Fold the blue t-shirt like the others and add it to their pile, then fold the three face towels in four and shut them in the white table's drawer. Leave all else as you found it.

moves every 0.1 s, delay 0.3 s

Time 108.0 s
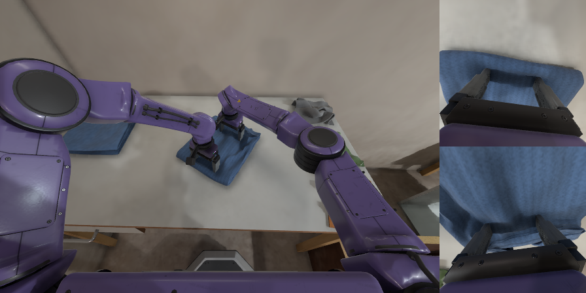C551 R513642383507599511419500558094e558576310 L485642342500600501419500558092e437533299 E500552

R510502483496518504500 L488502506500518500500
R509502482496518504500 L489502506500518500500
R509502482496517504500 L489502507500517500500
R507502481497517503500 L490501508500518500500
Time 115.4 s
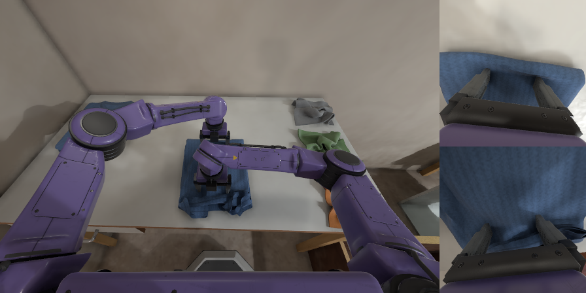C551 R494642315500600501600500496093e577592306 L495642365500600500600500497092e437562309 E500552

R509476505500484500500 L496479500500484500500
R515480508499481500500 L494484501500481500500
R522484512499480500500 L492487502500480500500
R527486515500480500494 L490488503500480500495
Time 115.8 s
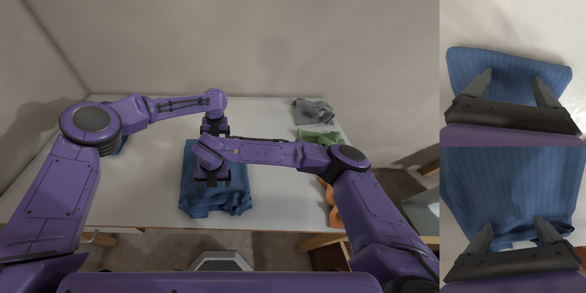C551 R494634315500600500600500503087e577587307 L495635364500600500600500503086e437558309 E500552

R531488518500480500500 L487490504500480500500e492494498
R533489520500479500497 L486491504500479500497
R534490522500479500500 L485493504500479500500
R534492524500480500496 L484494505500479500496
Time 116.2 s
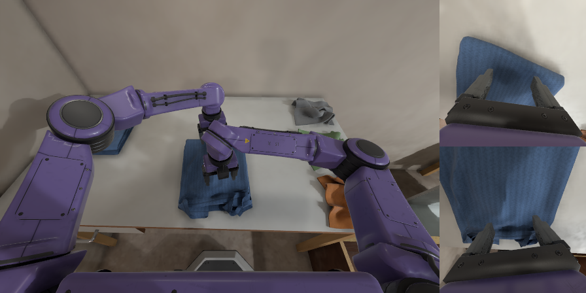C551 R501629319500600500597500526081e583582306 L492630365500600500597500526081e435553307 E500552

R532493526500480500500 L484495505500480500500
R529495526500480500497 L484496505500480500497
R525495527500479500500 L484497504500480500500
R519497526500479500497 L485498505500479500497
